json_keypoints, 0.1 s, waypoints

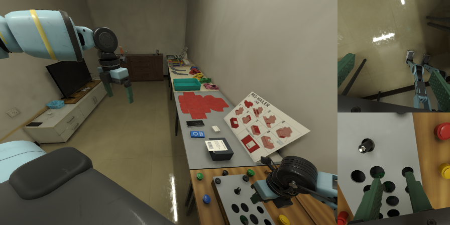R 422 -203 122, 1 0 -100, 53 -85 0, 35. L 419 425 413, 0 0 -100, 0 -100 0, 110. Base. Camera 129 40 648, 72 37 -59, 45 -89 0
{"right": {"points": [421.6, -203.5, 242.0, 407.7, -179.8, 122.0, 436.7, -226.5, 122.0]}, "left": {"points": [419.1, 424.9, 533.1, 419.6, 360.0, 413.1, 419.4, 490.0, 413.2]}, "base": [0.0, 0.0, 0.000]}

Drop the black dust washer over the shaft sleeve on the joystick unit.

{"right": {"points": [396.9, -259.6, 234.8, 382.5, -235.7, 115.0, 410.7, -282.1, 114.6]}, "left": {"points": [419.3, 424.6, 533.2, 419.4, 359.6, 413.2, 419.3, 489.6, 413.2]}, "base": [-0.2, -0.2, 0.001]}
